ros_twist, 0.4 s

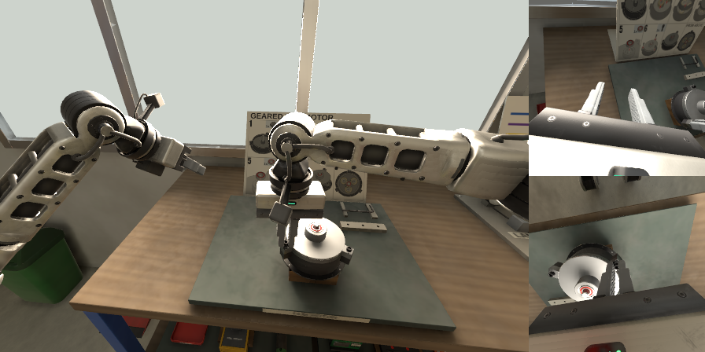R 421 -6 128, -1 0 -100, -7 100 0, 8. L 536 218 215, 65 -28 -71, -39 -92 0, 44. Base. Camera 129 9 441, 86 8 -51, 10 -100 0

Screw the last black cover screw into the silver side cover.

right_twist: {linear: {x: 0.002, y: 0.000, z: -0.001}, angular: {x: -0.02, y: -0.01, z: -1.95}}
right_gripper: {position: 0.000}
left_twist: {linear: {x: 0.000, y: 0.000, z: 0.000}, angular: {x: 0.00, y: 0.00, z: 0.00}}
left_gripper: {position: 0.044}
cmd_vel: {linear: {x: 0.000, y: 0.000}, angular: {z: 0.000}}
